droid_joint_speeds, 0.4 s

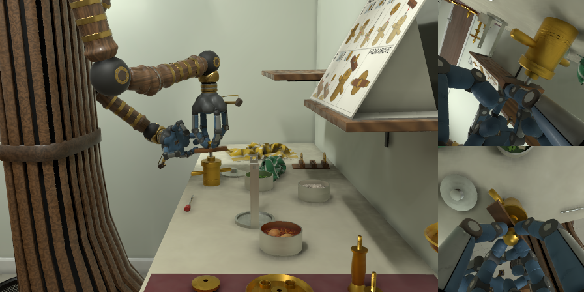R joints -42 9 -16 92 2 -100 -155, 370 193 938, 0 0 -100, -83 -56 0, 22, tips 0 -21 180, 21 0 180, 0 21 180, -22 0 180. L joints 2 -36 19 84 114 -70 -149, 309 201 911, 74 -66 -10, 13 30 -95, 14, tips 0 0 178, 34 0 132, 0 -34 132, -34 0 132. Torso joints 645. Camera 588 -1237 1209, -13 97 -19, 99 13 -2

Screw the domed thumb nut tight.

[-0.04, 0.00, 0.05, -0.02, 0.00, 0.01, 0.73, 0.97, 0.000, 0.012, -0.015, -0.025, 0.000, -0.022, 0.000, -0.027, -0.025, 0.024, 0.000, -0.020, 0.00, 0.00, 0.00, 0.00, 0.00, 0.00, 0.00, 0.92, 0.000, 0.000, 0.000, 0.000, 0.000, 0.000, 0.000, 0.000, 0.000, 0.000, 0.000, 0.000, 0.000]
